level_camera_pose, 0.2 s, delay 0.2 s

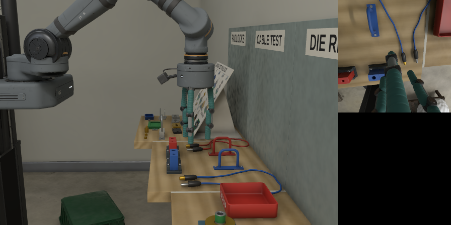R 70 274 978, -1 100 0, 64 1 -77, 59. Camera 1252, 0 21 98, 100 0 0
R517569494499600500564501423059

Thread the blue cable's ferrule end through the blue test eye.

R518583487501600499587499451034
